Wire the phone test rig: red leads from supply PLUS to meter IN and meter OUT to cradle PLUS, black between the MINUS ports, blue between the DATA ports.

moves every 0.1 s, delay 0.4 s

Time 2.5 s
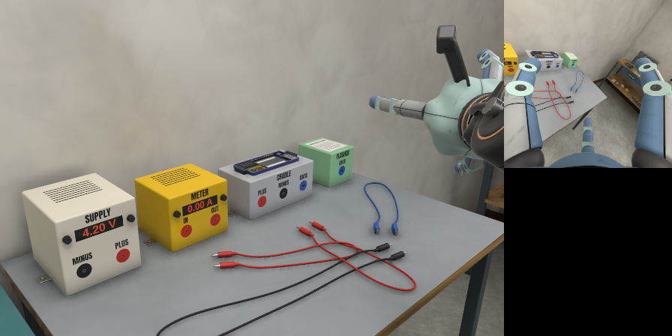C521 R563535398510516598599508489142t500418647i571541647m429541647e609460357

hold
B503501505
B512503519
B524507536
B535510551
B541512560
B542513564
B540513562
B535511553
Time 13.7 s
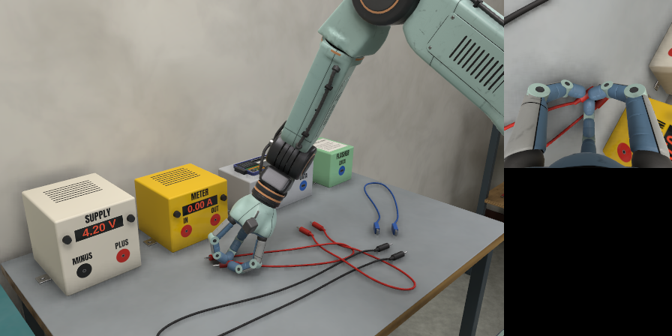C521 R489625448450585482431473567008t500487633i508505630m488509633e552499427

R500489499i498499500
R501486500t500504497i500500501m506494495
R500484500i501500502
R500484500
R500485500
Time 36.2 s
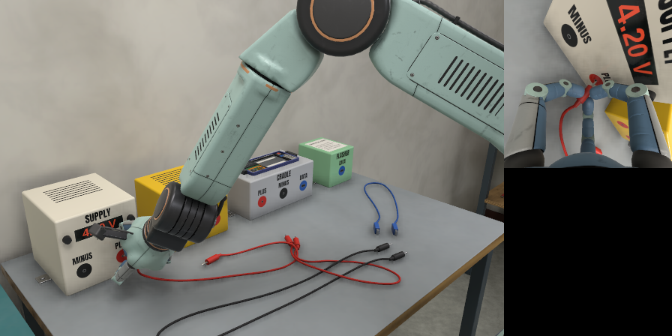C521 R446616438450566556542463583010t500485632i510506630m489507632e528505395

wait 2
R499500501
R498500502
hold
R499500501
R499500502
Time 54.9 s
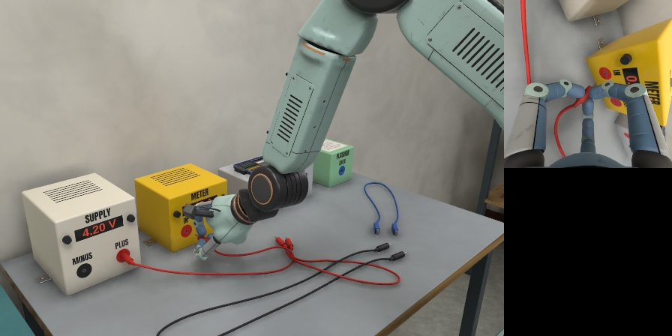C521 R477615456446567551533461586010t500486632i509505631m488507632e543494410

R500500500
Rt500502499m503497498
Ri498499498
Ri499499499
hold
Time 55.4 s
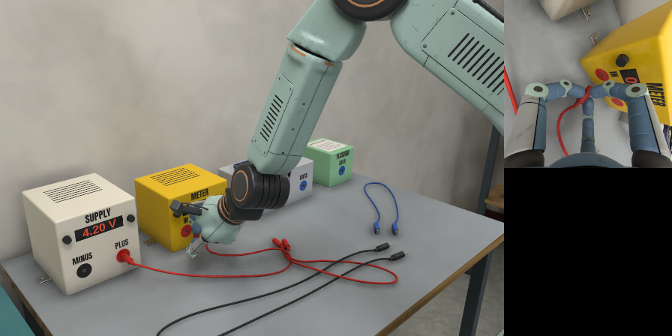C521 R475617459452568555543464583011t500486632i511506632m488507632e541496409

Rm502496498
R500500501
R498500504499499498500i499500499
R495500506497499497500
R494499507496499497500
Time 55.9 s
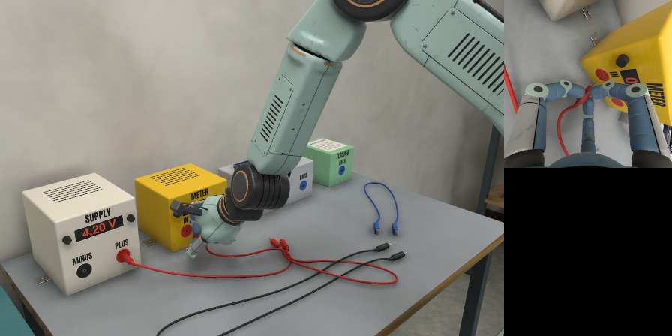C521 R475617459452568555543464583010t500486632i510506631m489507632e541496409

R495499507496499497500
R497500505498499498500
R499500502
hold
hold
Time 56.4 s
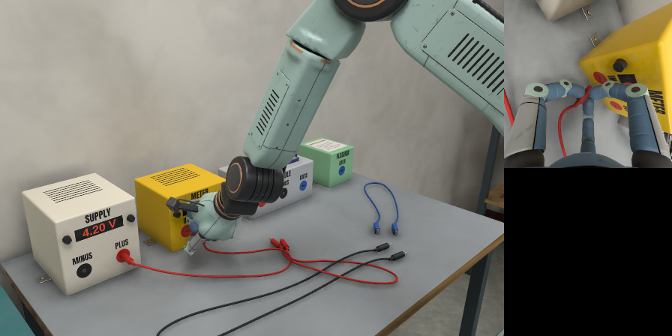C521 R473617461454572552541465584010t500486632i509506630m489507632e541496410

hold
R499501500
hold
R499501501
R499500502
R499500502
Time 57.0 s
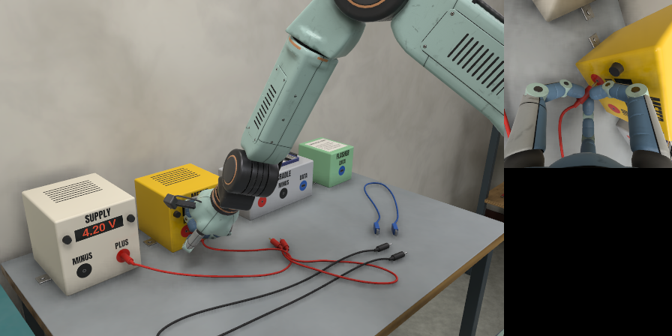C521 R472617462455574550539466585010t500486632i509506630m489507632e541496411

R498500502
hold
R499500502i501500501m502496497
R498500502i500500501m503496497
R498500502m504495496
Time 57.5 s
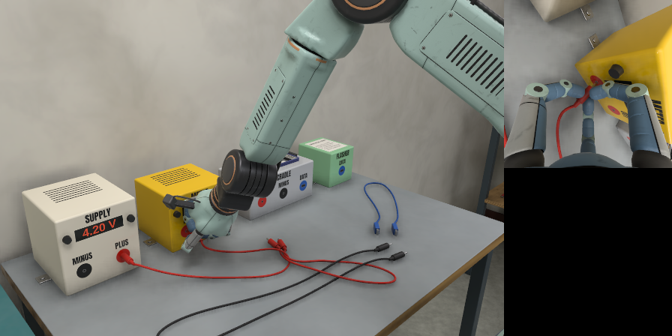C521 R472617463455574550539466585009t500486632i509506630m489507632e541497411

R498500502t500503498i499500500
R498501502t500504498i500499500m505494495
R498501502i499499500m506494495
Rt500505497i500499500
hold
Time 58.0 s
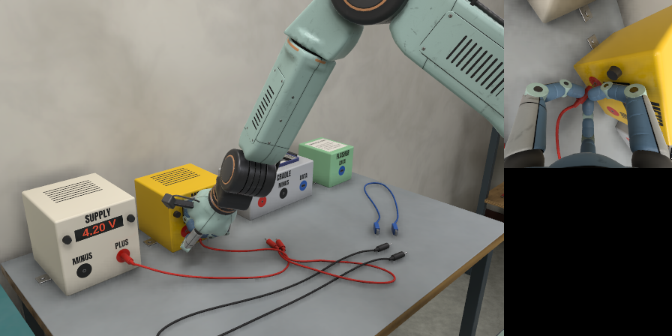C521 R471617464454573550539466585008t500486632i507504629m488507632e541497411

Ri501500501
hold
R499501502500500500500t500506496i500499500m508492493
R499501502504501504500t500509494i496497497m512490489
R499501502509501508500t500510494
R499501501511500510500
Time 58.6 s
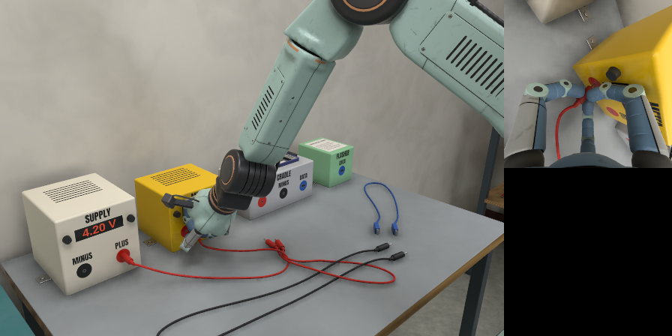C521 R471617464454573551540466585007t500486632i506504628m488507632e541498411

R499500500512500510500i497499500
R499500500512500511500t500508494i500501502m510490490
R498501501512500511500t500507495i503502504m509491491
R498501501512500511500
R498500501511500510500t500508494i502501502
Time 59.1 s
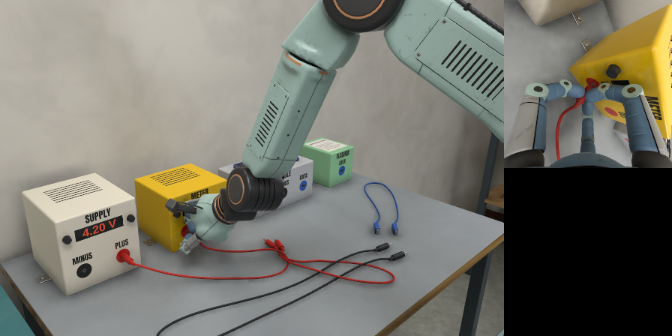C521 R471617464448562558544461581005t500486632i504502626m488506632e539500412

R498500502507500506500t500509494i495497495m511491490
R497500503i493496494m513490489
Rt500510494i494497495
Ri495497496
Rt500509494
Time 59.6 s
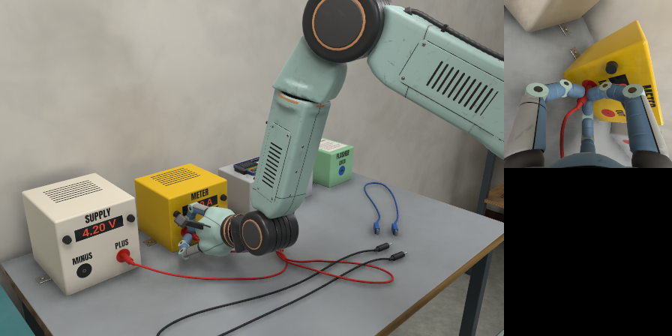C521 R470616465438537569552454572007t500486632i507504630m488506632e533510413

hold
Rt500507496i496498497m510492492
R499499501t500502499i499499499m504497498
R500500499t500499500i501501500m499500500
R503500497t500497500i503502500m497502500
R506502494501500501500t500495500i505503501m496502500
R510503491
R511503489501500501500t500498500i505503502
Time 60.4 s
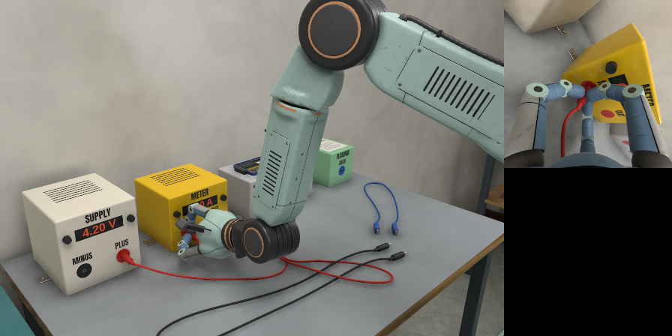C521 R470616465437534570553453570007t500486632i506503628m488506632e532512413

R508501491502500501500i506503502m499501500
R506502494i506503503
hold
Ri503502502
hold
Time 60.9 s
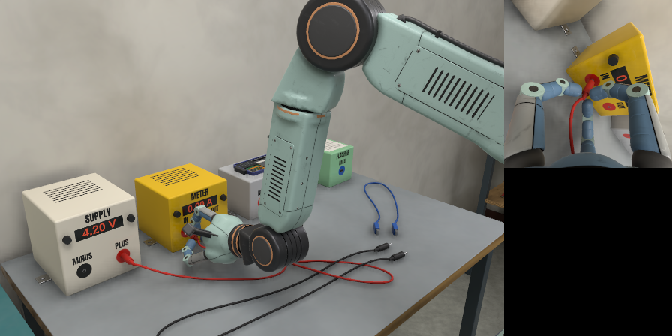C521 R474617461437532571554453570017t500481632i511506629m484509632e531512412

Ri501501501
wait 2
R499500501t500505500i496498500m504498500
R499501502
R499501501
Rt500504500i496498500m504498500
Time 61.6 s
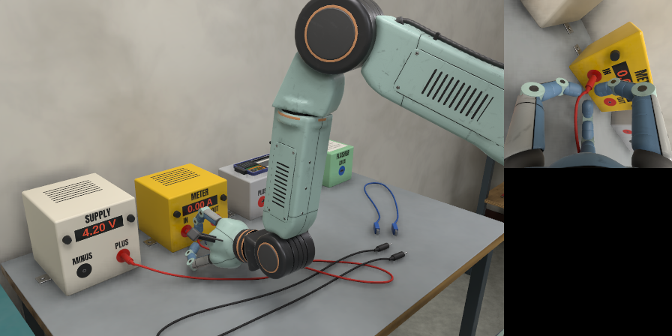C521 R475617460437531571554452569022t500481632i517510632m483509632e531513412

Ri496498500m504498500
Rt500504500i496498500m504498500
R499500502t500504500i496497500m504498500
R498499503i496497500m504498500
R497498504t500504500i496497500m500500501
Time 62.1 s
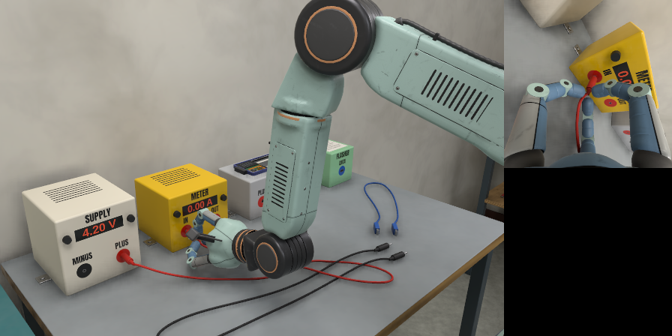C521 R475617460437531571554452569010t500487632i511507633m489506632e531513412

R495498506500500501500t500499500i499500499m501500500
R493499507t500503498i495497496m506498497
R492499508t500503498
R491499509
R492500510
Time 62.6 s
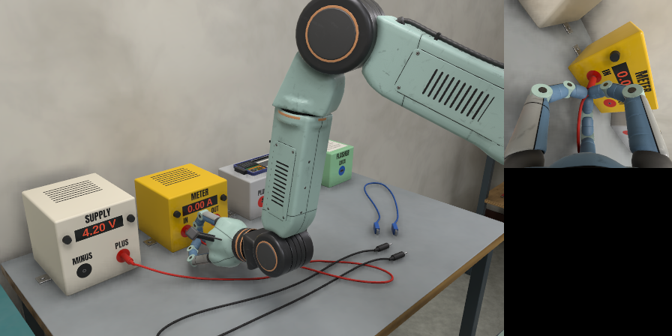C521 R474617461437531571554452569004t500491632i508504633m490504632e531513412

R493500509i495498498
R492500510t500504499i495498498m507498498
Rt500505498i494497498m508497497
Ri494497497m508496496
R496501505t500506498i493497497m509496496
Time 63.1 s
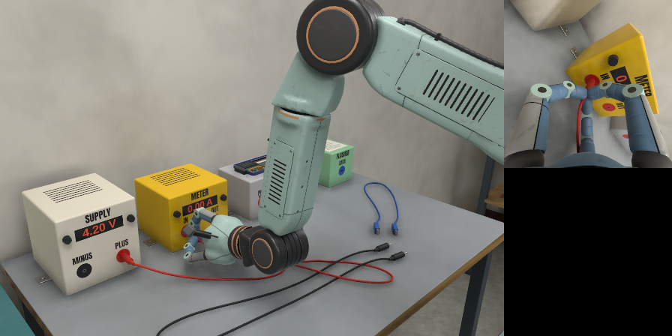C521 R473617462436531571554452569003t500490631i507503630m490504631e531513412

R499501503
R500501501t500507497i492496496m510495495
R501501500t500507496i491495494m511495493
R502501500
R502501500t500508495i489494492m512494492
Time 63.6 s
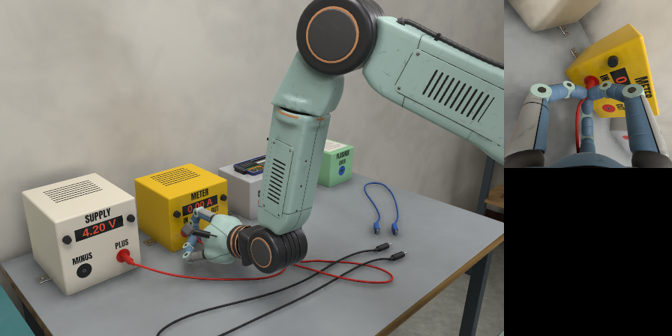C521 R472617462436531571554452569003t500490632i507503631m490504632e531513413

Rt500509494m513493491
Ri488494491m513493490
Rt500510493i487493490m514493489
hold
Rt500510492i487493489m515492488
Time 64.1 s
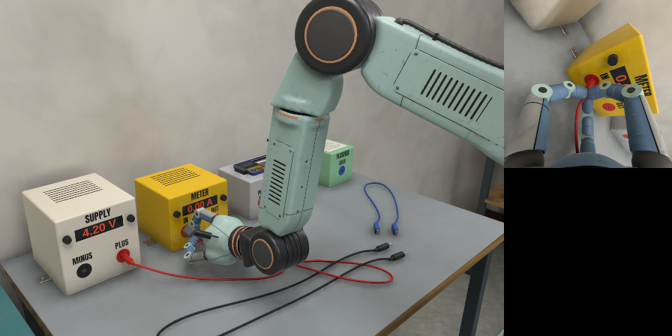C521 R473617462436530571554453569002t500491633i507503632m491504633e531513412

Rt500505495i493496493m509495492
Rt500495499i504503498m498502497
Rt500488500i512508501m490506500
R501500499t500487500i514509502m489507500
Rt500489501i511507503m490506502
Rt500496500i505503501m495503501
hold
R500500500t500501500
R501500499
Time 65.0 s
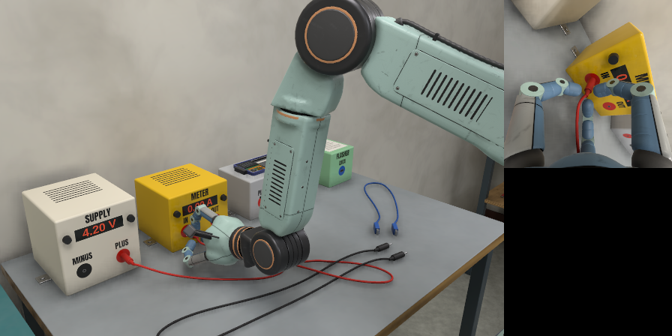C521 R473617462436531571554453569024t500479632i517510632m483510632e531513412

R503500497
R504498495
R505497494
R506495493
R505495494
R503496497
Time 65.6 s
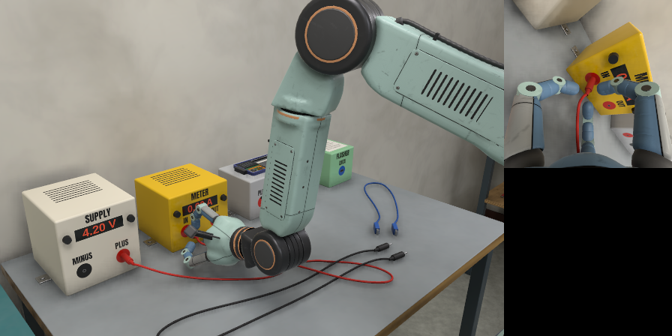C521 R474617461436531571554453569030t500477633i520512633m480511632e531513412

R501499499
hold
hold
hold
R503489497t500502499i498499499m502499499
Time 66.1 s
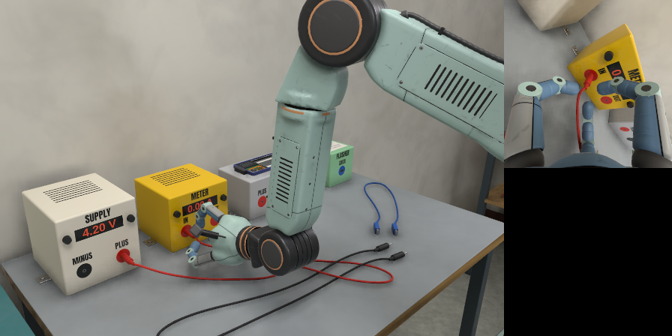C521 R476615458436531571554453569030t500477633i520512633m480511632e532510411

R508478493499499500500t500504498i495497497m505497497
R519471492494497497500t500501499i498499499m502499499
R531471495489496493500t500503499i495497498m505498498
R544482502483495487500t500499501i502501502m498501502
R554496508479495483500m498501502
R557503511480496480500
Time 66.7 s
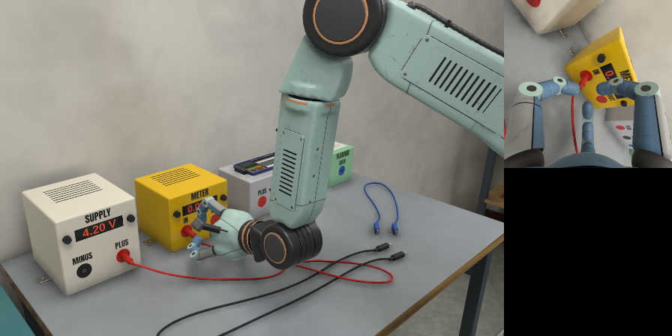C521 R479609456436532569553453571025t500480631i517510631m482510631e537500409

R556506511482497479500
R549508510486499481500
R540510509490500484500
R525514506493500489500
R512515504495500493500
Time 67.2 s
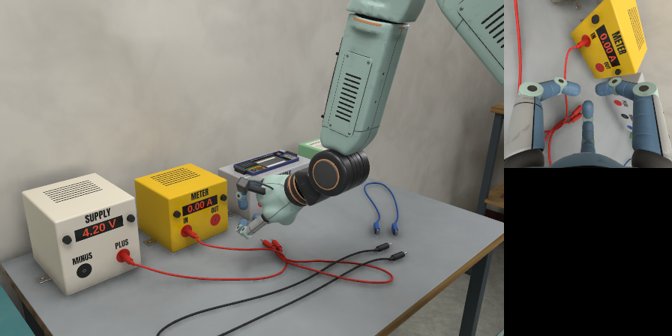C521 R502604458443564551537465586026t500479632i518510632m482510632e559481411

R505511502
hold
hold
hold
hold
